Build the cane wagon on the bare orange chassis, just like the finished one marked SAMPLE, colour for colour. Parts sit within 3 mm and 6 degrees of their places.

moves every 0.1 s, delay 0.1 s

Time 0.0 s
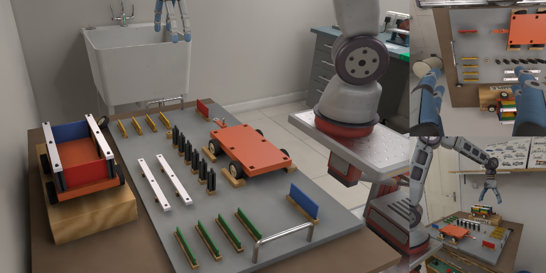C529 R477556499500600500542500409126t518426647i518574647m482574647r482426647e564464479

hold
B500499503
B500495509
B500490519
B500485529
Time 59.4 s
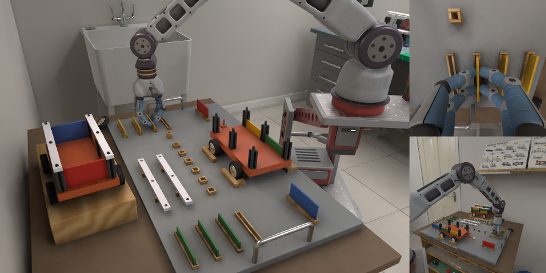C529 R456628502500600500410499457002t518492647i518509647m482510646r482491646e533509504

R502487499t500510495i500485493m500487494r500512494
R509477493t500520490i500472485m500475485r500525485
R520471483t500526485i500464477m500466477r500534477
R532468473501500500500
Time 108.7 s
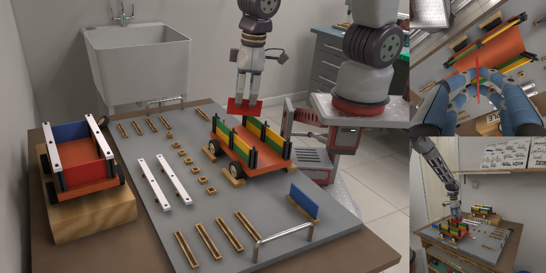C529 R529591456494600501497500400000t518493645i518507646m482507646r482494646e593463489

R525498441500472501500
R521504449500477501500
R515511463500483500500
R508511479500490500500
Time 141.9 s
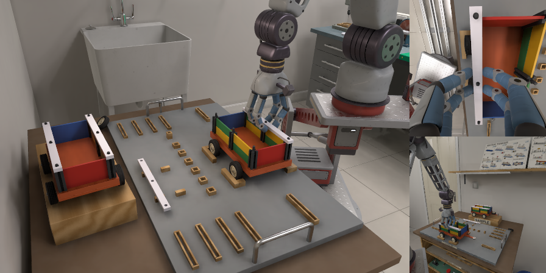C529 R543607457500600499410500457015t518484645i518516646m482516646r482485646e588466484

R499484500i500503500r500497500
R490475496t500499500i500502500m500502500r500497500
R475473488t500498501m500502501r500498501
R457481479i500502501r500498501
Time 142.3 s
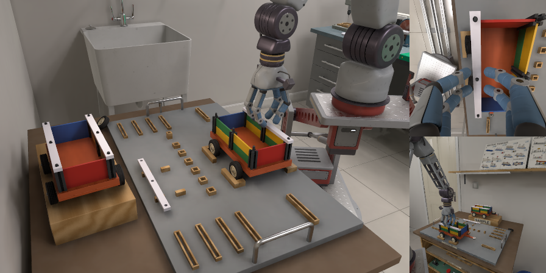C529 R541601456500600499410499457022t518481646i518519646m482519646r482481646e592464486

R445493473
R438507470
R437515470
R438520470500500501500
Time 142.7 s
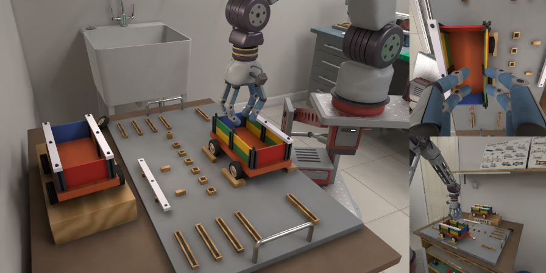C529 R521597446500600499410500457026t518479647i518521647m482521647r482479647e581470481

R439522470
R439525471
R440527472
R441529472
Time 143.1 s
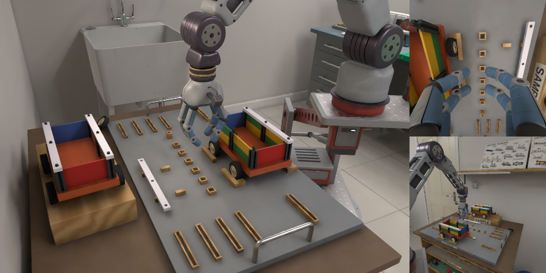C529 R497606434500600500410500457026t518479647i518521647m482521647r482479647e561485471

R443531472
R451530477
R464526483
R478518490
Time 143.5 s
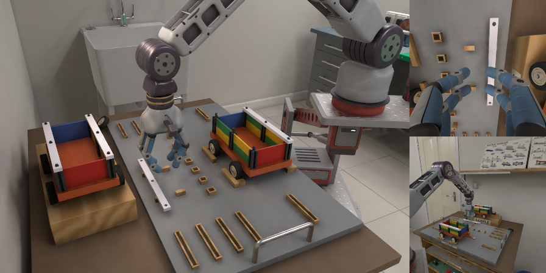C529 R475618422501600500410500457026t518479647i518521647m482521647r482479647e545506462

R490509495
hold
hold
hold
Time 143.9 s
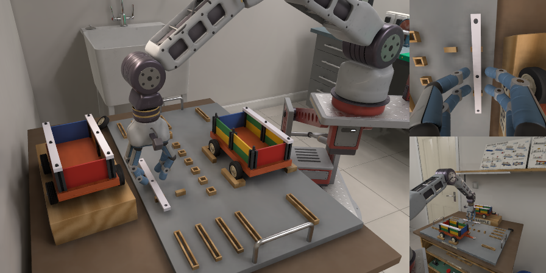C529 R469622420500600500410500457026t518479647i518521647m482521647r482479647e541514460

R501507500
R501514500t500502500i500498500m500498500r500502500
R501517500t500505500i500494500m500495500r500505500
R500513500m500495500
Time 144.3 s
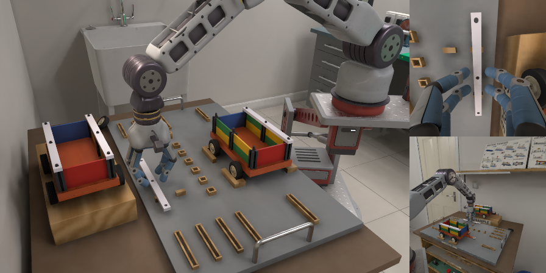C529 R469625420500600499410499457025t518480647i518521647m482520647r482479647e541515460

R500507500t500505500i500494500m500495500r500505500
Rt500505500i500494500m500495500r500505500
Rt500503499i500495498m500495498r500505498
Rt500512495i500482492m500482492r500518492
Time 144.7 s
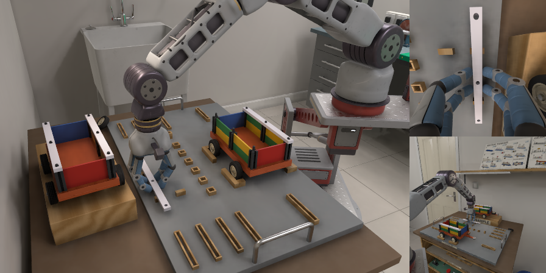C529 R470629420500600499410499457014t518485647i518515647m482515647r482485647e540517460

Rt500520489i500470483m500471484r500529484
R501494501t500524487i500466479m500466480r500534480
R503483502
R513469507i500466480
